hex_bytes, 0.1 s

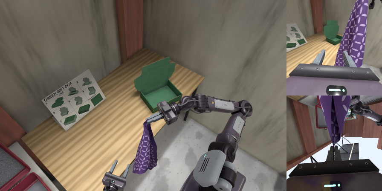R 37 763 476, -90 9 -43, 43 0 -90, 2. L -100 1013 353, 31 17 93, 95 0 -32, 60. Base. Camera 2073, 1 77 64, 100 -1 0

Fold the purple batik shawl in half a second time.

800800800800800800FED7BF8057ED7EF800803750800800800
